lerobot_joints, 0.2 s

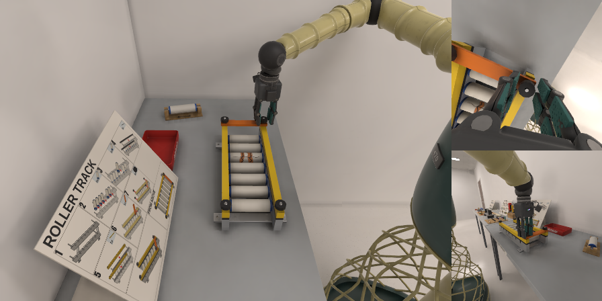R joints 99 62 72 119 -92 -79 117, 634 -287 115, 1 0 -100, -87 -50 -1, 37. Torso joints 682. Base. Camera 466 579 665, 26 -73 -63, -93 -36 2
{"j1.pos": 98.5, "j2.pos": 61.6, "j3.pos": 72.1, "j4.pos": 119.2, "j5.pos": -91.8, "j6.pos": -78.7, "j7.pos": 117.2, "grip.pos": 33, "t1.pos": 682.0, "forward.pos": 0.0, "left.pos": 0.0, "turn_left.pos": 0.0}

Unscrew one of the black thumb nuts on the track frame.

{"j1.pos": 98.8, "j2.pos": 61.6, "j3.pos": 71.8, "j4.pos": 119.1, "j5.pos": -91.4, "j6.pos": -78.6, "j7.pos": 142.7, "grip.pos": 33, "t1.pos": 681.5, "forward.pos": 0.0, "left.pos": 0.0, "turn_left.pos": 0.0}
